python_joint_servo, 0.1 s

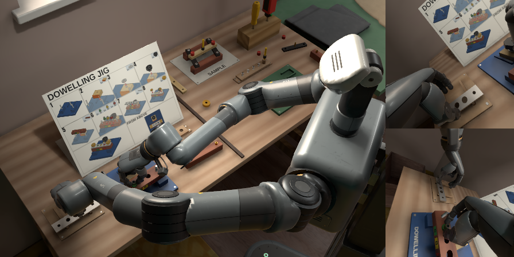R joints 57 10 -63 87 27 -74 52, 564 170 72, 0 -1 -100, 88 47 0, 2, tips 16 33 123, 25 58 125, 6 44 64, -13 42 56. L joints 98 67 -126 87 116 -16 -1, 676 322 62, 0 0 -100, -92 40 0, 47, tips 17 -15 124, 26 -78 125, 6 -78 125, -13 -40 66. Torso joints 656. Base. Camera 55 770 1226, 29 -58 -76, -89 -46 1
right.servo_j([0.988, 0.180, -1.096, 1.514, 0.463, -1.290, 0.904])
right.gripper.move(0.002)
right.move_thumb(0.016, 0.033, 0.123)
right.move_index(0.025, 0.058, 0.125)
right.move_middle(0.006, 0.044, 0.064)
right.move_ring(-0.013, 0.042, 0.056)
left.servo_j([1.712, 1.169, -2.195, 1.515, 2.033, -0.271, -0.013])
left.gripper.move(0.047)
left.move_thumb(0.017, -0.015, 0.124)
left.move_index(0.026, -0.078, 0.125)
left.move_middle(0.006, -0.078, 0.125)
left.move_ring(-0.013, -0.040, 0.066)
torso.move(0.656)
base.move(0.000, 0.000, 0.000)

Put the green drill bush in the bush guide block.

right.servo_j([0.996, 0.180, -1.086, 1.524, 0.470, -1.306, 0.901])
right.gripper.move(0.006)
right.move_thumb(0.016, 0.030, 0.123)
right.move_index(0.024, 0.061, 0.125)
right.move_ring(-0.014, 0.042, 0.056)
left.servo_j([1.713, 1.170, -2.196, 1.516, 2.032, -0.271, -0.012])
left.move_ring(-0.013, -0.041, 0.066)
